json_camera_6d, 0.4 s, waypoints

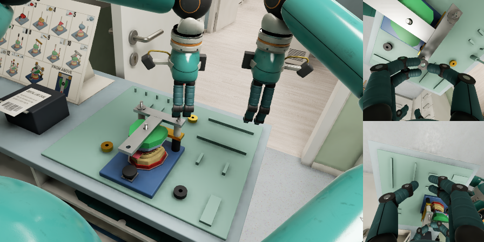R 156 -19 565, -8 80 59, -17 58 -80, 20, tips 0 -19 145, 12 18 147, -12 18 147. L -5 -25 577, -9 78 62, -9 -62 78, 10, tips 0 15 130, 12 -13 131, -12 -11 130. Base. Camera 467, 8 -80 -60
{"right": {"position": [0.156, -0.019, 0.565], "rotation": [0.982, 0.166, -0.094, -0.174, 0.575, -0.799], "gripper": 0.020, "thumb": [0.000, -0.019, 0.145], "index": [0.012, 0.018, 0.147], "middle": [-0.012, 0.018, 0.147]}, "left": {"position": [-0.005, -0.025, 0.577], "rotation": [-0.992, -0.013, -0.124, -0.089, -0.623, 0.777], "gripper": 0.010, "thumb": [0.000, 0.015, 0.130], "index": [0.012, -0.013, 0.131], "middle": [-0.012, -0.011, 0.130]}, "base": [0.000, 0.000, 0.000]}

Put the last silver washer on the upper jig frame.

{"right": {"position": [0.156, -0.019, 0.565], "rotation": [0.982, 0.167, -0.094, -0.174, 0.576, -0.799], "gripper": 0.019, "thumb": [0.000, -0.019, 0.146], "index": [0.012, 0.018, 0.147], "middle": [-0.012, 0.018, 0.147]}, "left": {"position": [-0.004, -0.021, 0.582], "rotation": [-0.992, -0.014, -0.126, -0.090, -0.619, 0.781], "gripper": 0.007, "thumb": [0.000, 0.014, 0.128], "index": [0.012, -0.011, 0.130], "middle": [-0.012, -0.010, 0.129]}, "base": [0.000, 0.000, 0.000]}
